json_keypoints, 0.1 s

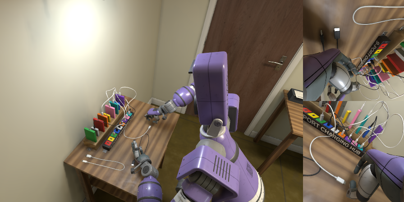R 451 -283 42, 4 0 -100, 100 -5 4, 11, tips 17 28 106, 18 65 108, 6 44 75, -10 40 66. L 456 -16 114, 67 -67 32, -18 27 94, 19, tips 15 -29 124, 23 -63 125, 6 -63 125, -10 -40 66. Base. Camera 176 589 1049, 24 -71 -66, -92 -38 8
{"right": {"points": [446.4, -283.4, 162.3, 435.8, -282.2, 41.7, 466.5, -283.8, 43.0], "thumb": [17.1, 28.5, 106.4], "index": [17.5, 64.7, 107.7], "middle": [5.8, 43.8, 74.6], "ring": [-9.6, 40.2, 66.1]}, "left": {"points": [375.3, 63.8, 75.0, 452.2, -11.0, 132.3, 459.4, -21.7, 95.4], "thumb": [14.6, -29.3, 124.0], "index": [23.4, -63.5, 125.4], "middle": [6.4, -63.4, 124.9], "ring": [-9.8, -40.4, 66.0]}, "base": [0.0, 0.0, 0.000]}

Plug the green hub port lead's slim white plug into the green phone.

{"right": {"points": [447.0, -280.3, 155.3, 436.4, -279.1, 34.7, 467.2, -280.7, 36.0], "thumb": [17.0, 27.5, 106.3], "index": [17.5, 64.4, 107.3], "middle": [5.7, 43.8, 74.7], "ring": [-9.5, 40.0, 65.6]}, "left": {"points": [375.1, 63.7, 74.7, 452.2, -11.0, 131.9, 459.3, -21.7, 95.0], "thumb": [14.8, -29.3, 124.0], "ring": [-9.8, -40.4, 66.1]}, "base": [0.0, 0.1, 0.000]}
